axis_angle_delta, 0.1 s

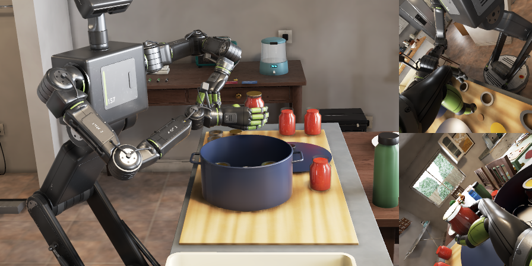R 469 267 1025, 15 98 -8, 99 -15 0, 52, tips 16 11 124, 21 77 125, 4 78 125, -13 80 121, -28 82 109. L 253 295 982, 0 0 -100, 15 99 0, 66, tips 15 -7 124, 24 -87 125, 6 -87 125, -10 -40 66, -21 -39 59. Base. Camera 1488 -1437 1634, -56 76 -33, 81 58 -5

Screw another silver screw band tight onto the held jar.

right position: 0.0 0.0 0.1; rotation: -0.92 0.39 -0.10 0.1; gripper: 3.7; thumb: 0.2 3.7 -0.8; index: 0.0 -1.9 -0.4; middle: 0.1 -1.1 -0.3; ring: 0.0 -0.6 -0.1; little: 0.2 -0.3 0.0
left position: -0.3 0.0 -5.4; rotation: -0.01 0.01 -1.00 6.0; gripper: 6.6; thumb: 0.0 0.0 0.0; index: 0.0 0.0 0.0; middle: 0.0 0.0 0.0; ring: 0.0 0.0 0.0; little: 0.1 0.0 0.0
base: 0.0 0.0 0.0
